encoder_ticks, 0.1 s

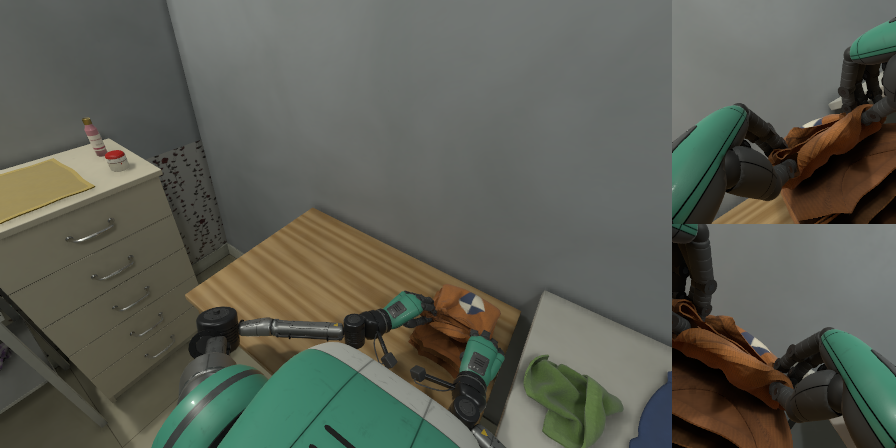R joints 81 44 -83 123 -14 -74 88, 609 -58 95, 73 6 -68, 68 3 73, 0, tips 20 45 122, 26 61 127, 5 56 125, -12 51 122, -27 52 110. L joints 58 54 -56 123 -10 -33 79, 607 65 98, 65 -41 -64, -62 22 -76, 0, tips 17 -45 121, 17 -61 126, 4 -58 125, -13 -52 122, -28 -54 110. Torso joints 128. Base. Camera 48 -37 812, 62 47 -63, 62 -79 3
2974,2550,1108,3451,1889,1204,3050,0,20,45,122,26,61,127,5,56,125,-12,51,122,-27,52,110,2706,2667,1407,3442,1937,1675,2943,0,17,-45,121,17,-61,126,4,-58,125,-13,-52,122,-28,-54,110,128,0,0,2048

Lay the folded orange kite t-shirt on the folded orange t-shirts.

2974,2559,1114,3455,1922,1220,3043,0,20,72,107,20,37,116,5,46,120,-12,51,122,-28,52,110,2723,2673,1392,3445,1975,1663,2925,0,20,-70,108,20,-38,117,4,-48,120,-13,-52,122,-28,-54,110,128,0,0,2048
